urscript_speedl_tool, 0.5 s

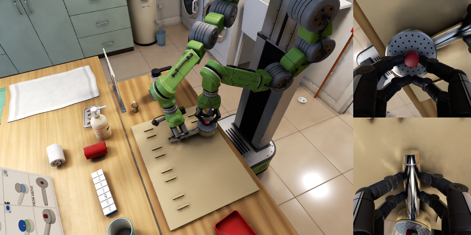R 5 794 598, 25 96 -10, -37 20 91, 21, tips 19 -19 146, 18 18 146, -18 18 146, -18 -17 146. L 122 762 663, -1 100 0, -100 -1 7, 20, tips 18 17 147, 18 -19 146, -18 -6 142, -18 6 142. Camera 825, -1 75 66, 100 2 0

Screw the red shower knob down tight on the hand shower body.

speedl(in_tool([0.001, 0.000, 0.000, 0.00, 0.00, 0.00]), a=5) # right
rq_move(242) # right
set_thumb([0.000, 0.000, 0.000]) # right
set_index([0.000, 0.000, 0.000]) # right
set_middle([0.000, 0.000, 0.000]) # right
set_ring([0.000, 0.000, 0.000]) # right
speedl(in_tool([0.005, -0.021, 0.001, 0.00, 0.00, 1.29]), a=5) # left
rq_move(245) # left
set_thumb([0.000, 0.000, 0.000]) # left
set_index([-0.002, 0.001, -0.001]) # left
set_middle([0.000, 0.000, 0.000]) # left
set_ring([0.000, 0.000, 0.000]) # left
